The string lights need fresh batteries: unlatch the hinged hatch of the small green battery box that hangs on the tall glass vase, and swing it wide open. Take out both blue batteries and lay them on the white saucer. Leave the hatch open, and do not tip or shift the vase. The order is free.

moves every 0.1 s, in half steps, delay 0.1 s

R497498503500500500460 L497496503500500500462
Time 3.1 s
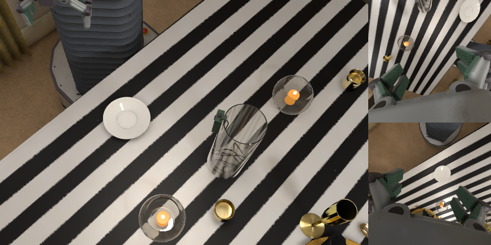C565 R442680395500600500600500502112e352638437 L561671415500600500400500499112e577629514

R500500500502502499460 L495498497500496500500
R506504498503506495460 L490504490500492500500
R515512493508512488460 L481510477501484502500
R524518488513518481460 L472516463504476502500
R530524483517522476500 L465520451505470503500
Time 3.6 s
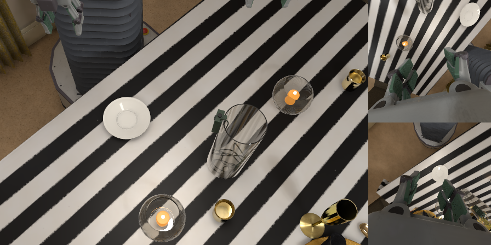C565 R446683394508600506600493494044e352641435 L558673410499600502401499488074e574626508

R532528482518524475500 L461524446504468505500
R532528482518526475500 L461526446503468503500e477488437
R534526482518526475500 L461524449503466503500e485500435
R536526484520526474500 L464524449503466503500e491510432
R536526484520524474500 L463524448502466506500e490514434
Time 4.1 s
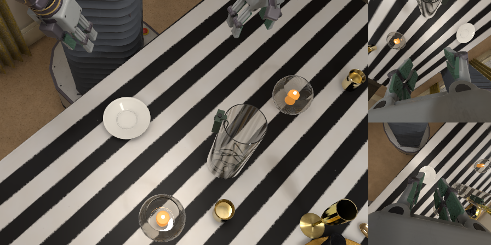C565 R455690388532593518592475469034e352651431 L549681396496600506409498459074e569623492

R534528482518524475500 L463526448502466506500e487516433
R533526481517526473500 L463524448503466503500e488524432
R533524481517526473500 L463522448503466503500e494530433
R536526481518526475500 L464524449503466503500e494536433
R539526481518526475500 L465522448504466505500e487530436
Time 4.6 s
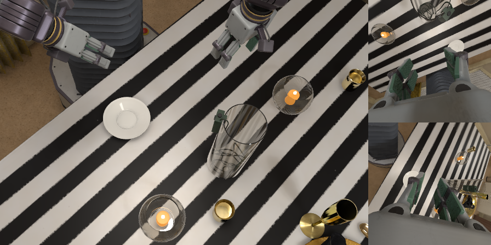C565 R465698382556580523575463445034e351662428 L540688381490599507425498434074e567629476

R539528481518526475500 L465524448504466505500e481530438
R534522482517522476500 L463524448503466503500e481534438
R525516487512518480500 L461524449503466503500e479536440
R521512491510514484500 L463524448504466505500
R519512492510514487500 L463524448502466506500
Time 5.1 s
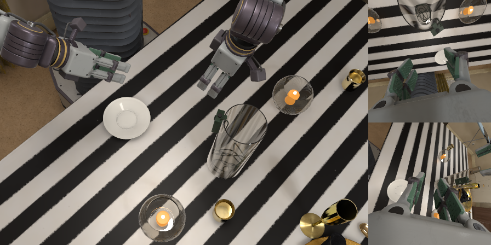C565 R474704378573565522556460427034e351672426 L531695367485599508449499414074e562636462

R524516488512516483500 L463522448501468504500e466528445
R531520485514522479500 L465522451503468503500e466532445
R538526480517524476500 L471518459503472503500e468526454
R540524480518526475500 L479510471501480502500
R542526479518526475500 L489504486
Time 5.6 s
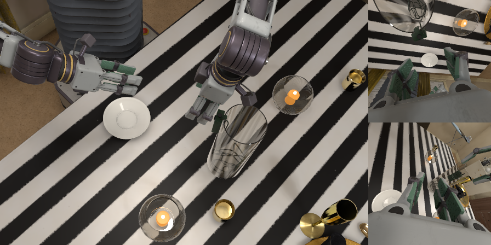C565 R483710372587547515534464413034e352683426 L523701354480598507472501404074e554641451

R543526480518526475500
R546524478518526475500 L497496503497498500500
R548524476518526475500 L498494504
R549526475518526475500
R551526477520526474500
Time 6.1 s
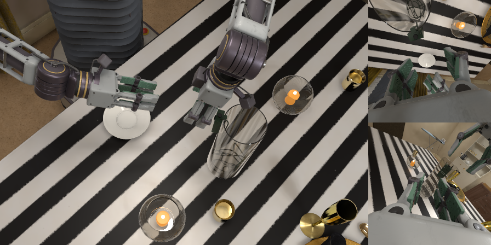C565 R494716366596528502510474404034e357695426 L523701354480598505474500403074e554641451

R549526475518526472500
R548524476517528473500
R546524478517526476500
R548522479517526476500
R540520483515522480500
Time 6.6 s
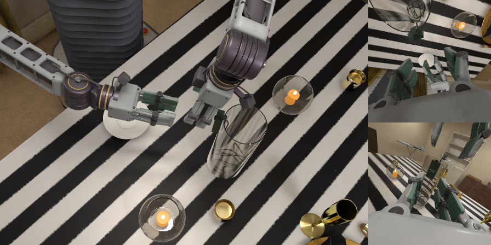C565 R508724359598506481481493402034e371716430 L523701354480598505474500403074e554641451

R527512488511516486500
R511504494505508491500
R503500500
hold
hold
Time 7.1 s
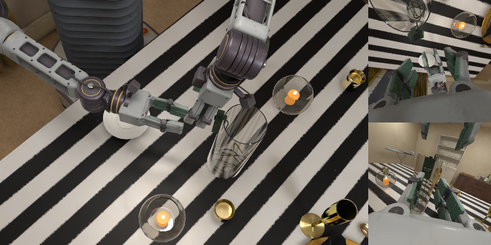C565 R512727356597500474474500403034e376722433 L523701354480598505474500403074e554641451

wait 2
R498494504
R497492505 L497494505
hold
R495494504
hold
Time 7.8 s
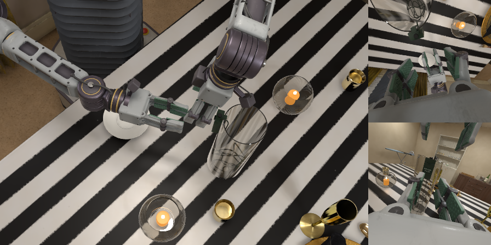C565 R512726357597500474474500403034e376722433 L523701354480598505474500403074e554641451

hold
L508504504500502500472
L521514506
L535528508503502500500
L540534508
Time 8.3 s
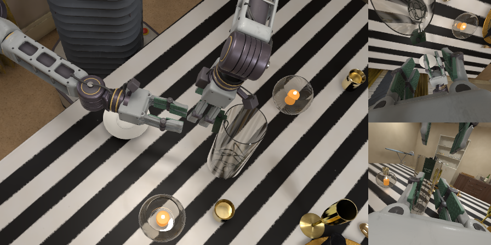C565 R512726357597500474474500403034e376722433 L525703354480598506473500404056e555642451

L535536508
L522530505500502500500
L510522502
L503514500
hold
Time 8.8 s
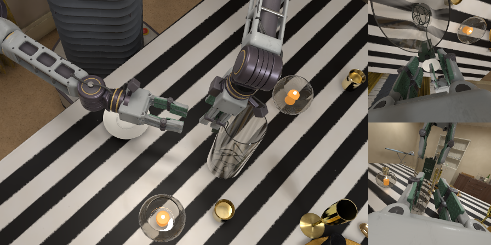C565 R512726357597500474474500403034e376722433 L532712355480598507472501404046e558646451

hold
L498496504500500500481
hold
hold
hold
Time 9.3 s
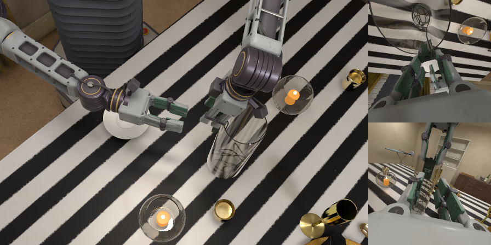C565 R512726357597500474474500403034e376722433 L533713355480598507472501404033e558646451

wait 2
R504486502500500500488 L498490504
R511478501 L498482504500500500490
R517472502500498500500 L497472503
R515476503500496500500 L497466503
R515474503 L497462503
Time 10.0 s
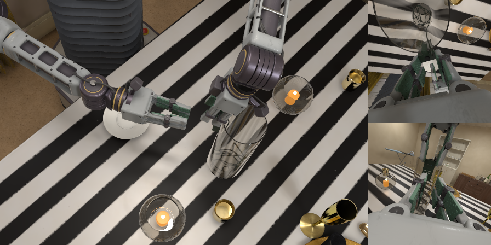C565 R514723357597500474474500403022e377719432 L533710355479598508472501404033e558645452

R515474503500498500500 L494466505
R514474501500498500500 L484478508
R513476503500498500500e521480491 L475488510
R514474504500496500500 L472492510
R513476503 L478494508
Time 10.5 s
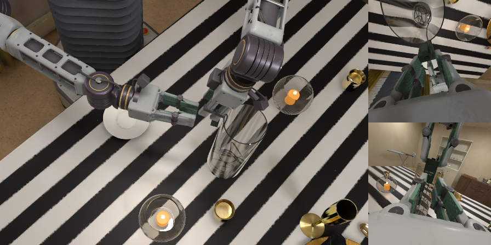C565 R519717357597500477477500403022e382714429 L529704356480598508472502404033e557643452

R507482502 L487496506
R503492503
hold
hold
hold
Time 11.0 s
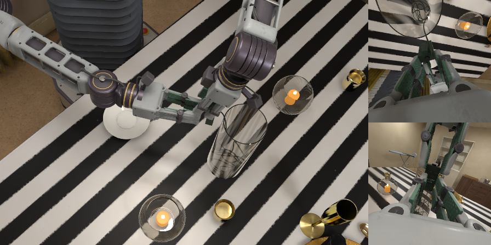C565 R521715357598501478478500402022e383712429 L527704356480598508472501404033e557642452

hold
hold
hold
hold
R507492502
R517488502
